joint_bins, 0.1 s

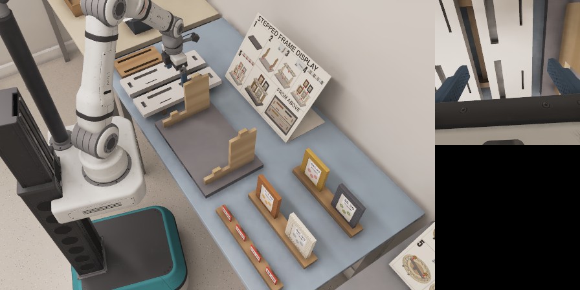R joints -45 20 119 0 42 29, 373 314 130, 0 0 -100, 28 -96 0, 110. Torso joints 510. Base. Camera 205 -872 1252, 16 58 -80, 96 -27 0

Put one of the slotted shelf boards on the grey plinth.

128 132 130 128 122 128 255 128 128 128 128
